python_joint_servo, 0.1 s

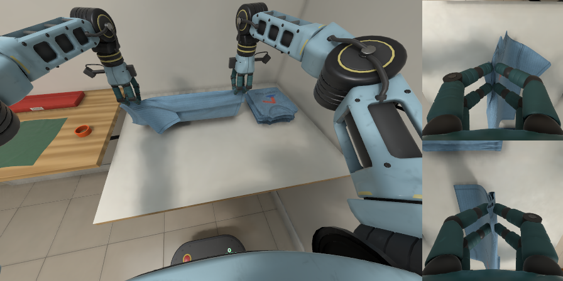R joints 112 17 -116 42 -63 93 20, 621 -210 967, 0 0 -100, -100 -2 0, 0, tips 19 -9 129, 19 7 128, -19 9 128, -19 -8 128. L joints 112 19 -114 46 -63 93 25, 613 198 967, 0 0 -100, 100 1 0, 1, tips 19 10 128, 19 -7 128, -19 -8 128, -19 8 128. Torso joints 582. Base. Camera 131 -13 1277, 63 -10 -77, -16 -99 0
right.servo_j([1.949, 0.301, -2.016, 0.730, -1.097, 1.628, 0.346])
right.gripper.move(0.000)
right.move_thumb(0.019, -0.009, 0.129)
right.move_index(0.019, 0.007, 0.128)
right.move_middle(-0.019, 0.009, 0.128)
right.move_ring(-0.019, -0.008, 0.128)
left.servo_j([1.962, 0.325, -1.996, 0.811, -1.105, 1.619, 0.433])
left.gripper.move(0.001)
left.move_thumb(0.019, 0.010, 0.128)
left.move_index(0.019, -0.007, 0.128)
left.move_middle(-0.019, -0.008, 0.128)
left.move_ring(-0.019, 0.008, 0.128)
torso.move(0.582)
base.move(0.000, 0.000, 0.000)

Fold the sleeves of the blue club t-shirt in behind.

right.servo_j([1.987, 0.403, -2.023, 0.937, -1.114, 1.554, 0.433])
right.move_thumb(0.019, 0.016, 0.113)
right.move_index(0.019, -0.027, 0.101)
right.move_middle(-0.019, -0.027, 0.101)
right.move_ring(-0.019, 0.027, 0.100)
left.servo_j([1.994, 0.407, -2.005, 0.985, -1.126, 1.556, 0.509])
left.gripper.move(0.000)
left.move_thumb(0.019, -0.015, 0.113)
left.move_index(0.019, 0.027, 0.101)
left.move_middle(-0.019, 0.026, 0.102)
left.move_ring(-0.019, -0.026, 0.102)
